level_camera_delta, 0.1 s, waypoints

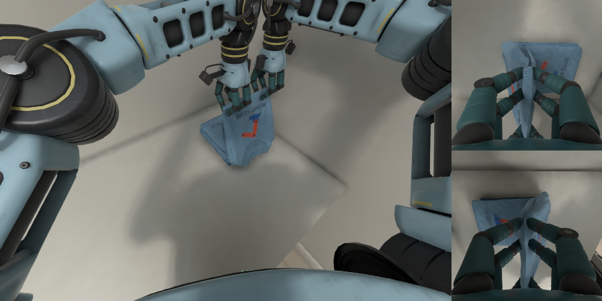R 127 264 459, 2 100 3, 62 1 -79, 1, tips 19 -11 129, 19 6 128, -19 8 129, -19 -10 129. L 18 264 376, -1 100 1, -61 -1 79, 3, tips 19 11 128, 19 -8 129, -19 -8 129, -19 10 129. Base. Camera 1277, 0 77 63, 100 0 0

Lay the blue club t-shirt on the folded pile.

R491511513500500498499t500524485i500466473m500464472r500537471 L491510513500500498497t500476486i500536472m500536472r500462471 B500500499
